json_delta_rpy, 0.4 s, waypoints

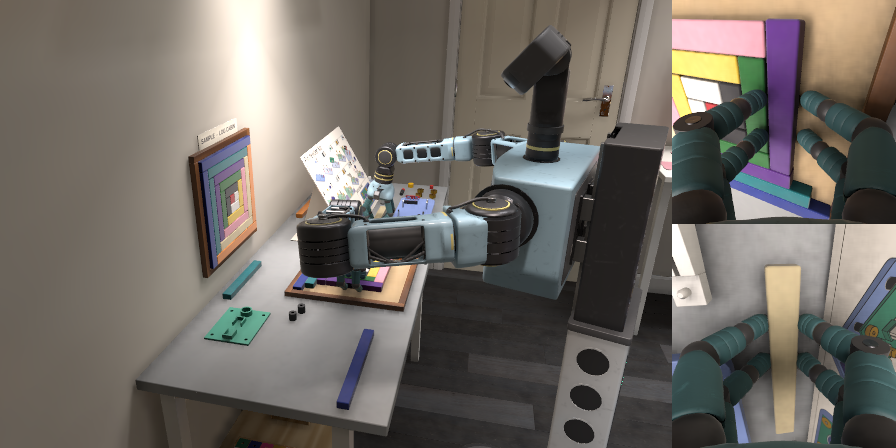R 607 -366 18, 14 4 -99, 95 29 15, 20, tips 19 -18 131, 19 18 131, -19 18 131, -19 -19 131. L 450 45 31, 11 -34 -93, -28 89 -36, 25, tips 18 20 131, 19 -21 131, -19 -22 131, -19 20 131. Base. Camera -154 1069 675, 50 -78 -38, -85 -53 -1

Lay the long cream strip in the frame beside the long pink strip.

{"right": {"position": {"x": -0.1, "y": 0.0, "z": 4.8}, "rotation": {"roll": 0.2, "pitch": -0.5, "yaw": 0.0}, "grip": 0.05, "thumb": {"thumb_x": 0.0, "thumb_y": 3.9, "thumb_z": -1.5}, "index": {"index_x": 0.0, "index_y": -7.1, "index_z": -2.5}, "middle": {"middle_x": 0.0, "middle_y": -6.1, "middle_z": -1.9}, "ring": {"ring_x": 0.0, "ring_y": 5.6, "ring_z": -1.9}}, "left": {"position": {"x": 1.5, "y": -4.4, "z": -0.6}, "rotation": {"roll": 0.0, "pitch": -0.1, "yaw": -0.5}, "grip": 0.26, "thumb": {"thumb_x": 0.0, "thumb_y": 0.4, "thumb_z": 0.0}, "index": {"index_x": 0.0, "index_y": -1.7, "index_z": 0.0}, "middle": {"middle_x": 0.0, "middle_y": -0.6, "middle_z": -0.1}, "ring": {"ring_x": 0.0, "ring_y": 2.0, "ring_z": 0.0}}, "base": {"forward": 0.2, "left": 0.2, "turn_left": 0.0}}
